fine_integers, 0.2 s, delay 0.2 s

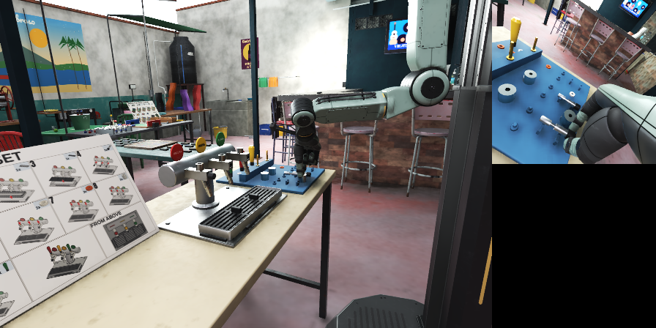R 392 -70 846, 9 -1 -100, -18 -98 0, 1, tips 19 43 148, 21 74 150, 8 53 77, -13 50 69. Base. Camera 261 948 1149, 31 -92 -25, -95 -31 -4
39191,-7000,84565,31203,-2782,1399,110,1944,4350,14828,2128,7421,14972,847,5319,7722,-1340,5039,6879,0,0,0

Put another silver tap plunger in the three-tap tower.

39190,-7001,85258,31197,-2776,1380,0,2114,5882,14267,2350,5929,14480,845,5420,7600,-1339,5108,6752,0,0,1
